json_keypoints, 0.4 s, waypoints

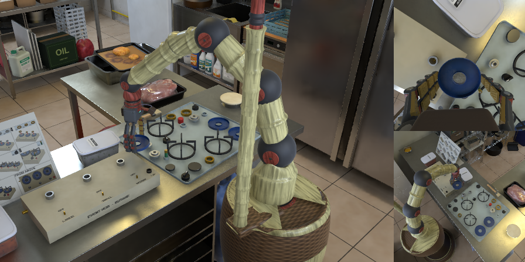R 558 278 1016, 1 -1 -100, 68 -73 1, 107. Camera -733 832 1960, 70 -46 -54, -55 -84 1
{"arm": {"points": [557.0, 279.4, 1135.6, 514.9, 324.8, 1014.8, 601.3, 231.6, 1016.5]}}

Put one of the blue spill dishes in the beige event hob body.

{"arm": {"points": [541.0, 361.6, 1116.3, 495.0, 397.3, 996.0, 588.4, 326.1, 996.5]}}
